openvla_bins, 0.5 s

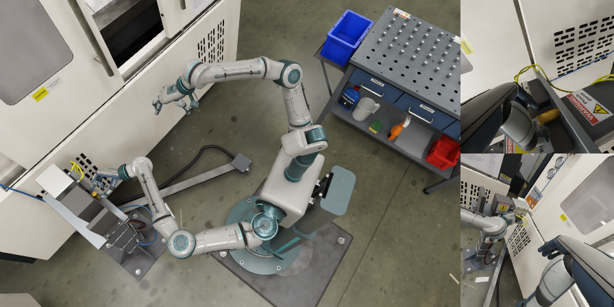R -216 -156 1066, -4 43 90, -100 -1 -4, 93, tips 15 -10 122, 21 103 119, 4 105 123, -13 105 119, -28 101 98. L -532 152 1154, -57 82 4, 80 56 -23, 21, tips 15 -21 122, 15 -78 123, 6 -36 86, -8 -31 78, -18 -32 70. Camera 2066, 4 -43 -90

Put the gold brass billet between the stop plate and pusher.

128 128 128 128 128 128 255 128 128 128 128 128 128 128 128 128 128 128 128 128 128 128 122 137 128 124 124 129 44 128 131 129 128 131 128 128 127 131 128 127 130 127 128 131
